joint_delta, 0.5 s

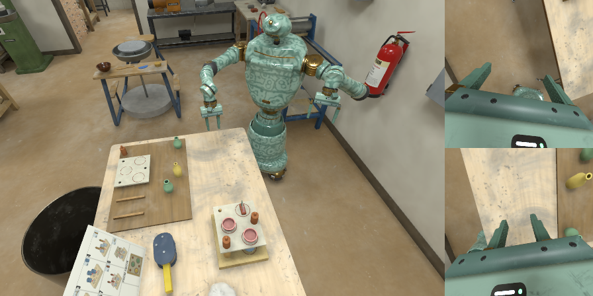R joints 100 17 -80 50 117 -99 23, 686 -134 1002, 20 18 -96, 65 -76 -1, 47. L joints 74 67 -34 116 132 -138 97, 478 374 1081, 35 2 -94, 9 -100 2, 110. Torso joints 279. Base. Camera 1521 357 1828, -62 -33 -72, -44 90 -3

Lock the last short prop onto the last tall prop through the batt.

R500498500498500500500500 L498500502499499501498500 B481362498
